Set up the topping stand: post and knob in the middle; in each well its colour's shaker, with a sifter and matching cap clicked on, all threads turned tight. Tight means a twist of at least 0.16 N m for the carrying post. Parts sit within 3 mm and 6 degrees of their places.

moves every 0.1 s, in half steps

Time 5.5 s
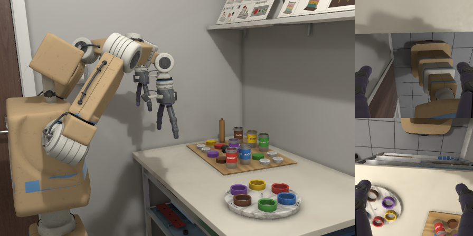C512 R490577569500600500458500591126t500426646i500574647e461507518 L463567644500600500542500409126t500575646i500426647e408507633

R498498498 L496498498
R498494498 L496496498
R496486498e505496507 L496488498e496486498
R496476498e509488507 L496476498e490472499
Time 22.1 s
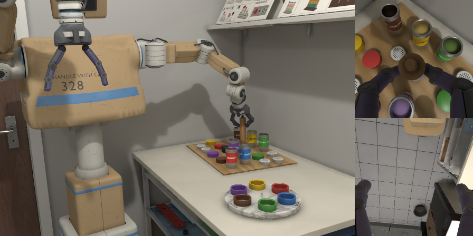C512 R436525495500600500588500548126t500426646i500574647e385459518 L578604688523579556592500461023t500519645i500480646e530514674

L534496401498518500500
L530496401500518500500
L530496399500516500500
L525496396500518500500
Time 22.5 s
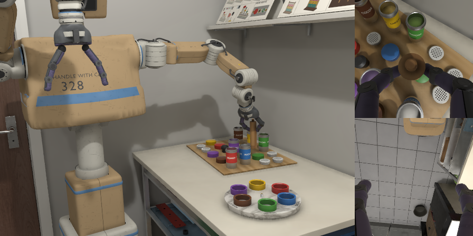C512 R436525495500600500588500548126t500426646i500574647e385459518 L586604665531580552586500450023t500519645i500480646e540515662

L517496397500518500500
L509496392500518500500
L503496394500516500500
L493496394500518500500e528500417
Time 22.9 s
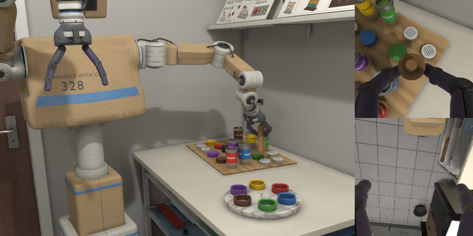C512 R436525495500600500588500548126t500426646i500574647e385459518 L589604642537580548579500439023t500519645i500480646e547517647

L487496396500518500500e525486410
L483492395498516498500e517484407
L474494396500516500500e512488405
L470496398500518500500e504488402
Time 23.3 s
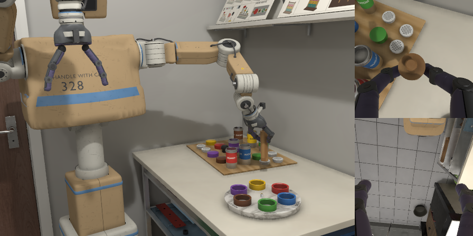C512 R436525495500600500588500548126t500426646i500574647e385459518 L586604619543580542570500429023t500519645i500480646e551515628

L470496398500518500500e497492405
L470496400500518502500e491496410
L470496400500518502500e485498411
L470496398498516500500e478490403
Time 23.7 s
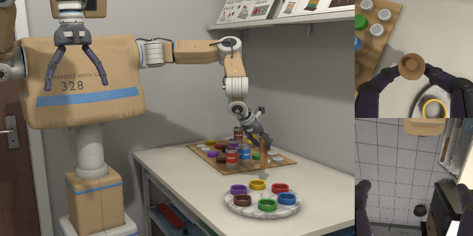C512 R436525495500600500588500548126t500426646i500574647e385459518 L581604599548580537561500421023t500519645i500480646e549513608

L468496395498516500500e471492404
L470496398500518500500e468502417
L470498396500518500500e461508421
L472500400500518500500
